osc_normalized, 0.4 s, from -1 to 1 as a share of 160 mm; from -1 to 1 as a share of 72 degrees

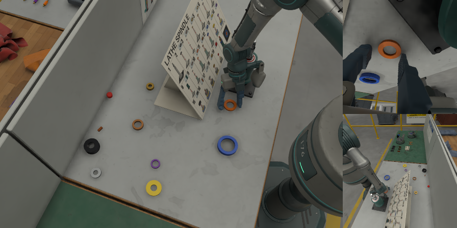R 326 -280 24, -17 35 -92, -98 -19 11, 64. Base. Camera 591 341 1116, 0 -46 -89, -100 -2 1

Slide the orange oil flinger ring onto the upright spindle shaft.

[-0.001, 0.000, -0.052, 0.003, -0.004, 0.000, 0.03, 0.000, 0.000, 0.000]
